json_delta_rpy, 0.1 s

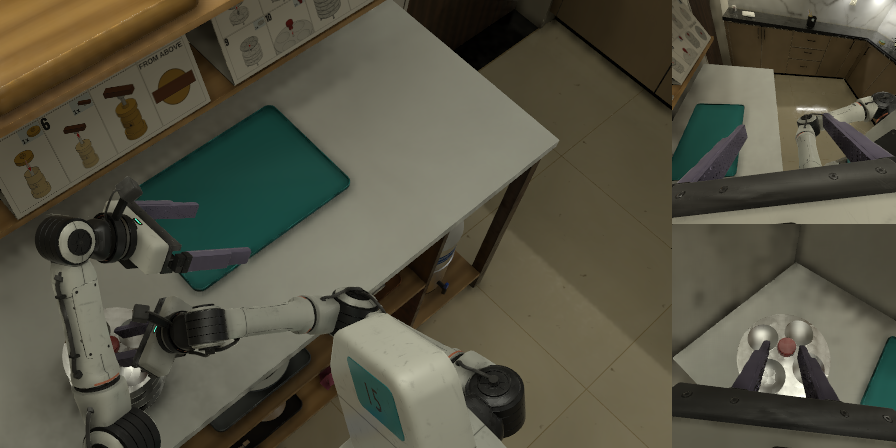R 579 127 946, 56 35 -75, 53 -85 0, 46. L 505 -40 1257, -18 -81 -56, -96 2 27, 125. Base. Camera -70 395 2466, 33 -41 -85, -68 -73 10

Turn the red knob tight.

{"right": {"position": {"x": -19.6, "y": -6.5, "z": -0.2}}, "left": {"position": {"x": 6.6, "y": 7.5, "z": -19.9}, "rotation": {"roll": 3.4, "pitch": 0.2, "yaw": 1.8}, "grip": 0.72}}
